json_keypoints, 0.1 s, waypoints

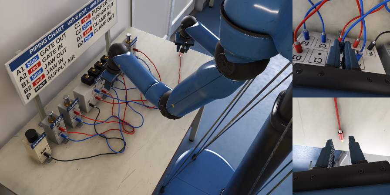R 422 -413 63, 15 -30 -94, 89 46 0, 34. L 582 34 97, 26 0 -97, 0 100 0, 12. Base. Camera 43 733 1030, 29 -59 -76, -87 -49 4
{"right": {"points": [403.4, -376.9, 175.5, 397.9, -425.8, 62.7, 446.0, -401.0, 62.6]}, "left": {"points": [551.4, 33.7, 212.8, 582.4, 49.8, 96.9, 582.5, 17.6, 96.9]}, "base": [0.0, 0.0, 0.000]}

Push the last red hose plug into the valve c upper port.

{"right": {"points": [404.3, -377.6, 173.1, 400.6, -425.5, 60.4, 445.2, -402.5, 60.3]}, "left": {"points": [555.1, 33.9, 213.5, 586.3, 46.5, 97.6, 586.0, 20.2, 97.6]}, "base": [-0.3, -0.1, 0.000]}
